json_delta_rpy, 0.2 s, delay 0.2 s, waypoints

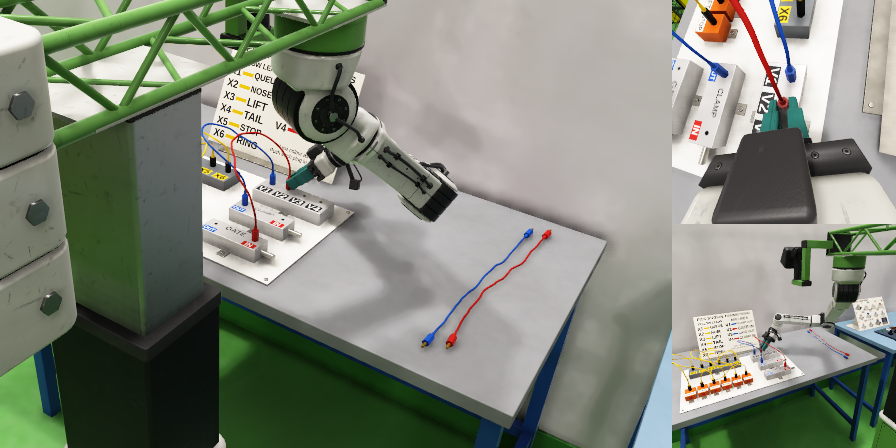R 753 288 919, -27 68 -68, 94 33 -4, 14. Base. Camera -638 -563 1813, 75 39 -53, 50 -86 8

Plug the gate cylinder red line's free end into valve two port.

{"arm": {"position": {"x": -1.0, "y": -0.4, "z": -11.2}, "rotation": {"roll": -1.2, "pitch": -0.2, "yaw": -0.1}, "grip": 0.00}, "base": {"forward": 0.3, "left": -0.4, "turn_left": 0.0}}
